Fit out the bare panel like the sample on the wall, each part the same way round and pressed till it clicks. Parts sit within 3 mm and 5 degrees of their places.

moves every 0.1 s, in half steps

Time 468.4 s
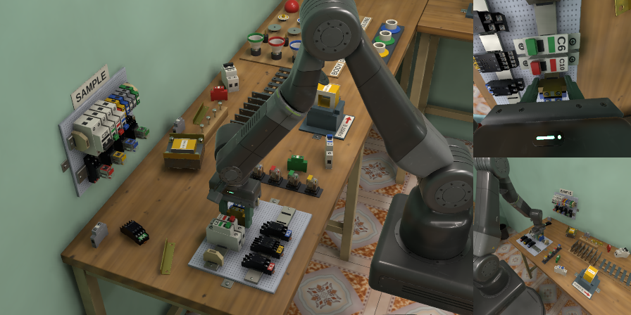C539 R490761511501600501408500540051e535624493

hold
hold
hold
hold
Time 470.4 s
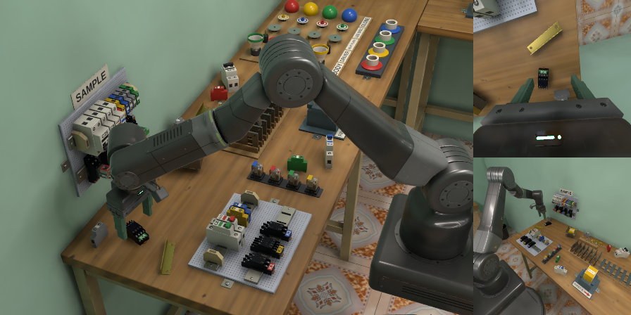C539 R433746494493600505446501416076e517640482

R393518518499466504500
R408520533500484502500
R435516532
R461508523
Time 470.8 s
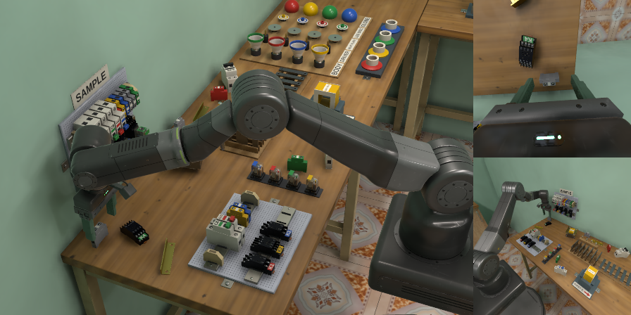C539 R413750498492600504461500408076e504659485

R484500511
hold
R504498503500500502500
R504498503
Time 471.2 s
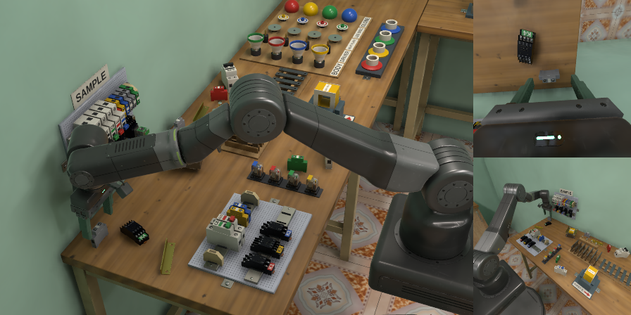C539 R410751499491599504461500408076e503662486

hold
hold
R502514502
R501534504
R499548506500498500500
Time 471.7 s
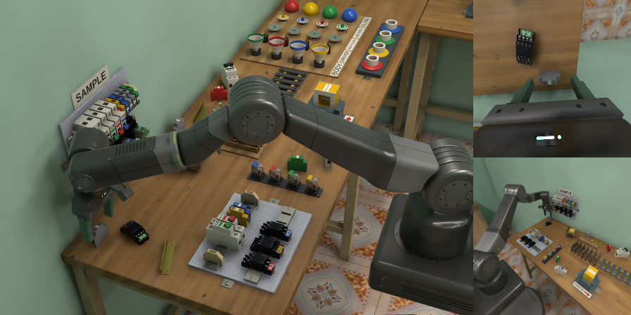C539 R410754500490599504461500408076e502664486

R497550504
R498540502
R502526502
R502510502
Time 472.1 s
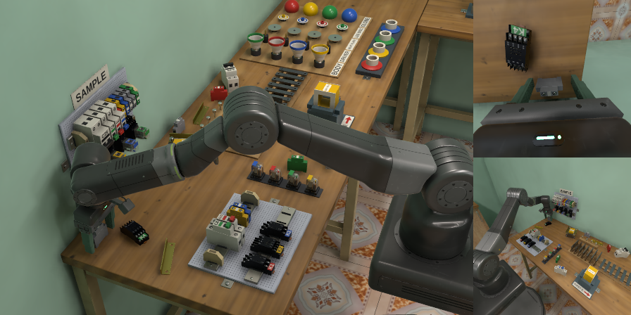C539 R409764501491599504462500408076e500669486

R502502500
R502500500
R502500500500500500460
R502498500500500500460
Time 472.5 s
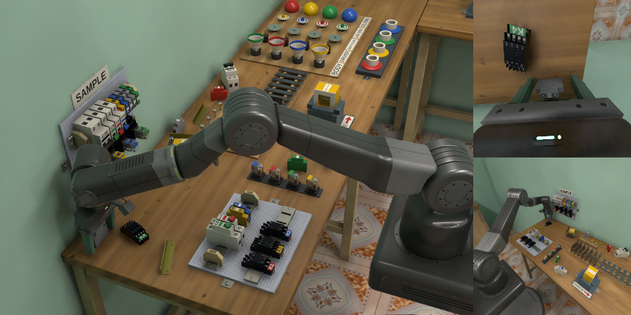C539 R409764501491599504462500408076e500670486

R504498501500500500460
hold
R502498500500500502460
R502496500500500502460
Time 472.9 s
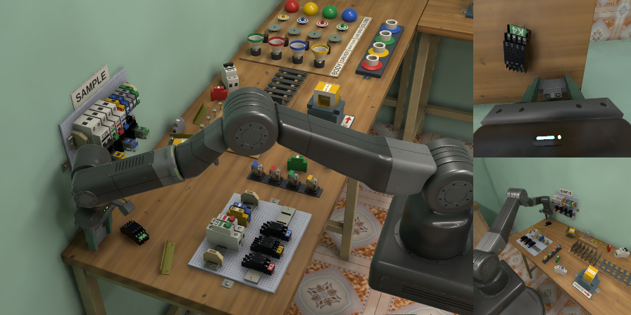C539 R409764500490599504462500408051e500669486

R502498500500500500490
R502498500500500500490
R502498500500500500490
hold
hold
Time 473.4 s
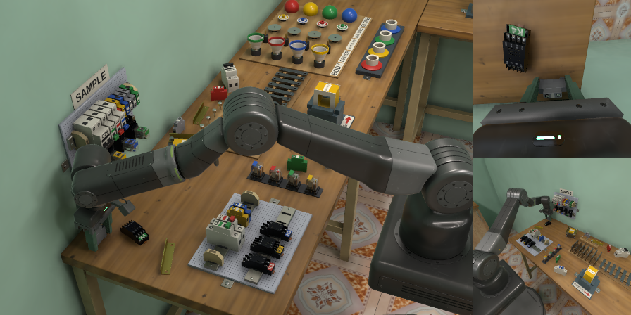C539 R409764500490599504462500408051e500670486

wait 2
R506474501
R513450498
R533428488
R558420477
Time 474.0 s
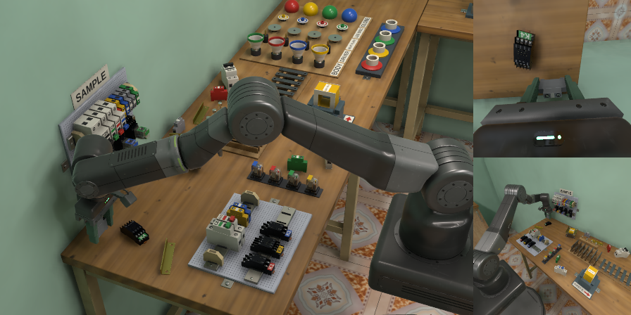C539 R413755499490599504462500408051e504661485

R581428471500496500500
R599448474500490498500
R608464489500474498500
R612474510500456500500
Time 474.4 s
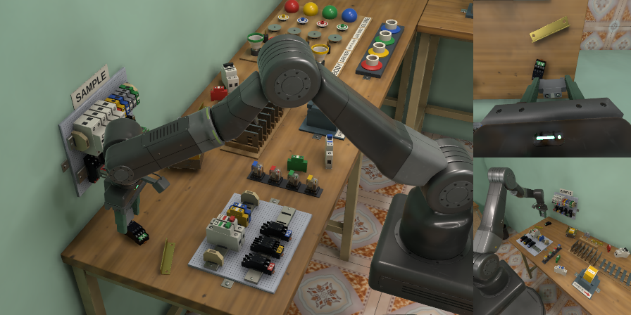C539 R430744494490599504468500405051e519639483

R612484530500440500500
R610490542500428498500
R607494547500424498500
R609494548500424498500
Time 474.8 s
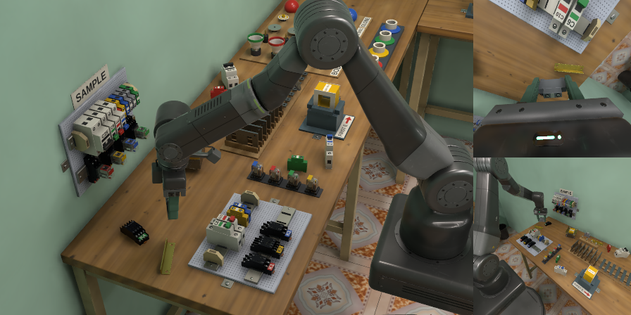C539 R457741503489599497523500403051e534624490

R609494548500422498500
R607494547500422500500
R605494547500424500500
R601496544500428498500
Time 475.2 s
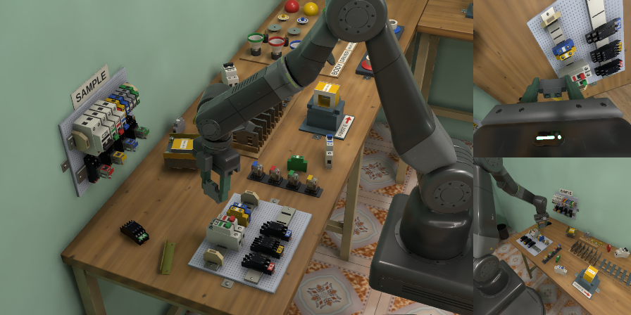C539 R478740513492599492568500427051e547616496

R581512536500442498500
R558528526500458498500
R532532514502476498500
R513530507
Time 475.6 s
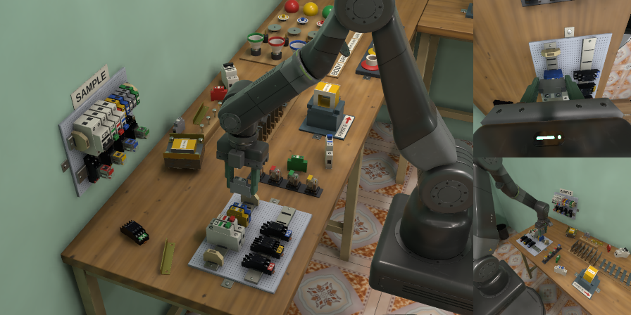C539 R494745520497599490592499460051e549615500

R504518501
R502506498
R500498498500500502500
hold
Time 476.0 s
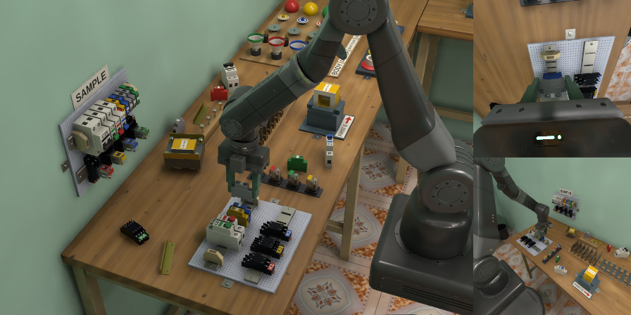C539 R494747520496599490592500460051e548616500

R502498500
R502502500
R502518500
R502538500
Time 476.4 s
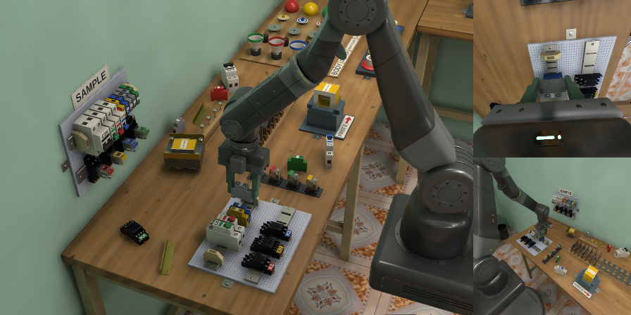C539 R494749520496599490592500460051e546617500

R502548498
R500548498
R500536500
R502526500
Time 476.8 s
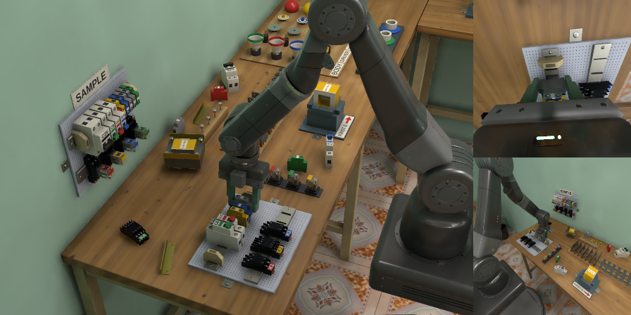C539 R494759520496599490592500460051e539622502

R504520501
R502520500
R502520500
R502526500
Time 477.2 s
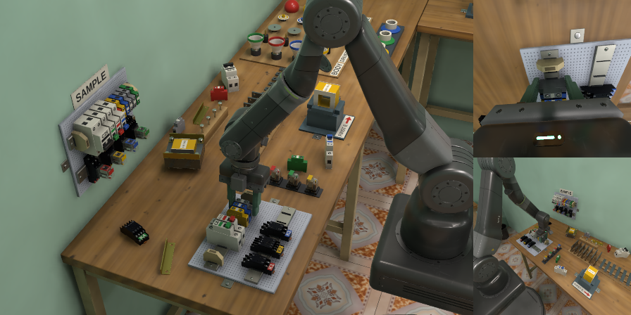C539 R494761520496599490592500460051e537623502

R502528500
hold
R502520500
R502510500
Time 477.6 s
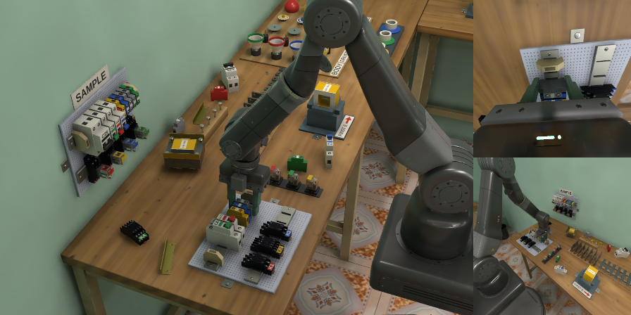C539 R494761520496599490592500460051e537623502

R502502500
R502494500
R502492500
hold
hold
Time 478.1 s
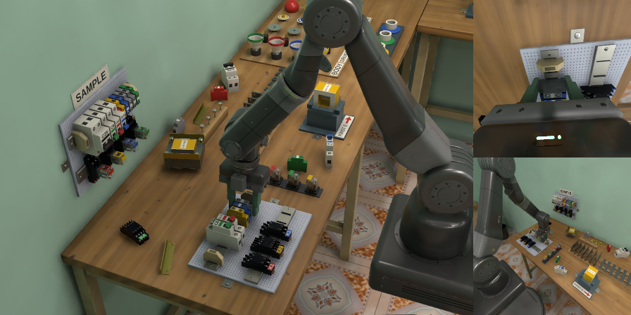C539 R494761520496599490592500460051e537623502

R502494500498500500510
R502496500498500500508
hold
hold
hold
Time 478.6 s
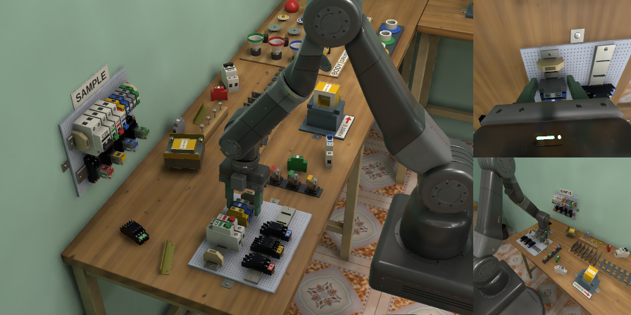C539 R494761520496599490592500460061e537623502

hold
hold
hold
hold
R502476500
